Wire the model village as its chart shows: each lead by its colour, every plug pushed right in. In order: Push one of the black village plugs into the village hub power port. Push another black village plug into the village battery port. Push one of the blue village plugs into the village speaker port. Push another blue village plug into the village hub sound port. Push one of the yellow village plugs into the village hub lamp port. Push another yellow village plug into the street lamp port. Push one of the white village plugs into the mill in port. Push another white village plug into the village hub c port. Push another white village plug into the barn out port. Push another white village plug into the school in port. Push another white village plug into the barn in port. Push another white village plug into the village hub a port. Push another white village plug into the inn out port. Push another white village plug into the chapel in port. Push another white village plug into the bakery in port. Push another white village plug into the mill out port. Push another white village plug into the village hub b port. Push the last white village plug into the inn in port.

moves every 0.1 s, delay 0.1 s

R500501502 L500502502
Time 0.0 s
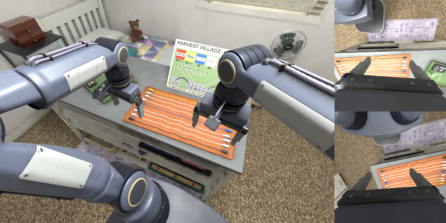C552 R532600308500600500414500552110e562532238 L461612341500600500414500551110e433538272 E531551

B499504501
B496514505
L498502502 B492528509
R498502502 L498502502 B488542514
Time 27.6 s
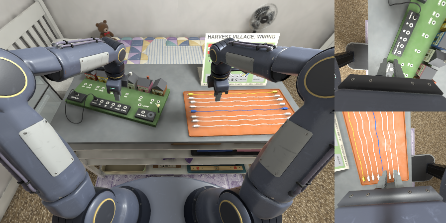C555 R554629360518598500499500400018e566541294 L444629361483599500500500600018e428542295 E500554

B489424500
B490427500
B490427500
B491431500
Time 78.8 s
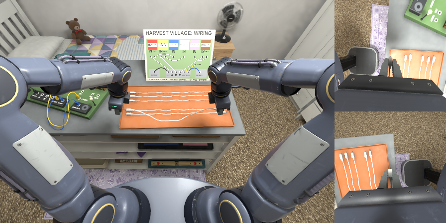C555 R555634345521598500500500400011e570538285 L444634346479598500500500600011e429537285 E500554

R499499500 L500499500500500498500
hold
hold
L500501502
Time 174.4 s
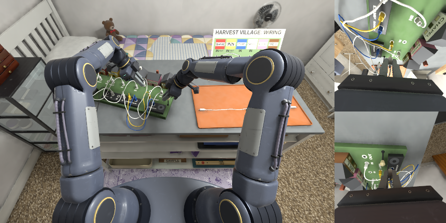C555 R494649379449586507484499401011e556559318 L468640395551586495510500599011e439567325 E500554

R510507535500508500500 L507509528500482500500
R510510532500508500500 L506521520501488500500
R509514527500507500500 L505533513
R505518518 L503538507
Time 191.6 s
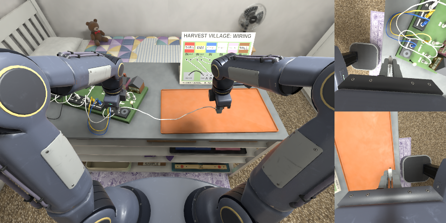C555 R554633346518598499500500400011e563536284 L443633346483599499500501600011e445534282 E500554

B509577500
B509577499
B509576499
B509576500
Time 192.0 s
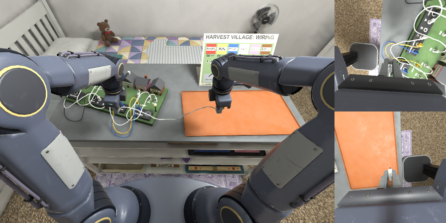C555 R554633346518598500499500400011e563536284 L444633346483599499500501600011e445534283 E500554

B508574500
B508573500
B508570499
B508565500
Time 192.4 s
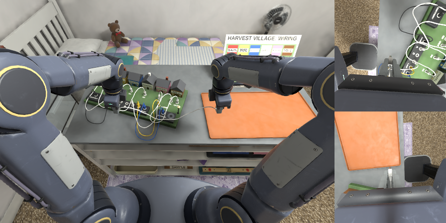C555 R554633346518598499499500400011e563536284 L443633346483599499500501600011e445534283 E500554

R502502501500500501500 B508563499
B507558500
B506554499
B505547500
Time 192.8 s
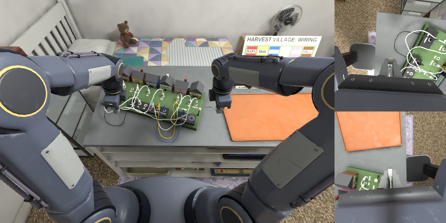C555 R554633346517599500499500400011e564536284 L444633346483599499500501600011e445534282 E500554

B504540500
B504536500
B504530500
B503522500
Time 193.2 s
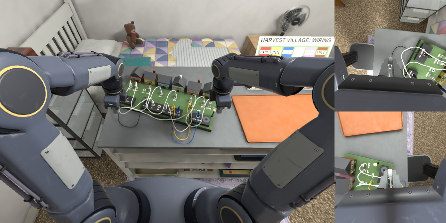C555 R554633346517599500500500400011e564536284 L444633346483599499500501600011e445534282 E500554

B502516500
B501508500
hold
hold
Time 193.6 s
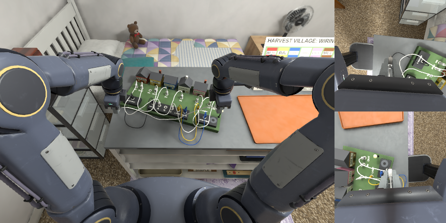C555 R554633346517598500500500400011e564536284 L444633346483599499500501600011e445534282 E500554

hold
hold
R489503500500501503500 L500503504499503496500
R478505498500501507500 L500505507498507491500
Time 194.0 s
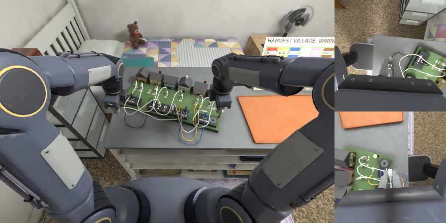C555 R554633346517599500500500400011e564536284 L443633346483599499500501600011e445534282 E500554

R468506497501502510500 L499507509497510487500
R464506496501502511500 L499508510497511485500
R462506496501502512500 L499508510497511485500
R462506496500503512500 L500507510496512485500
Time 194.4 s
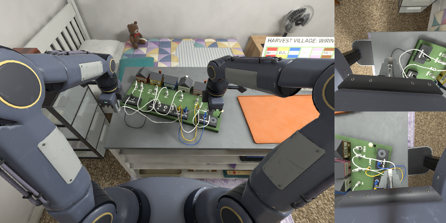C555 R543635344505600501497501400011e563536284 L443635349499600497513504599011e440536286 E500554

R463506496500503512500 L500507510496512484500
R463506496501502512500 L500507510496512484500
R462506496501502513500 L501506509497511485500
R462506496501503513500 L503505509497511485500
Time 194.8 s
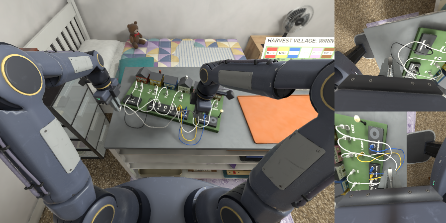C555 R527636342489599502493501400011e563536284 L443637352520597489530504595011e434540294 E500554

R462505496501503513500 L504505511497512484500
R462505496501502512500 L506505515496512485500
R464505498501502512500 L517505526496510489500
R465505501500502512500 L528504538496507492500
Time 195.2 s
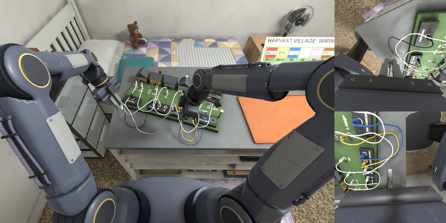C555 R512638340472596504490501401011e562537286 L445639356537591480546500589011e430547303 E500554

R470504506500501512500 L533504544497503495500e516526534
R475503512500498510500 L530503544498497496500
R483502518500494508500 L525502541499489498500
R487502523500490506500 L520501539500483499500
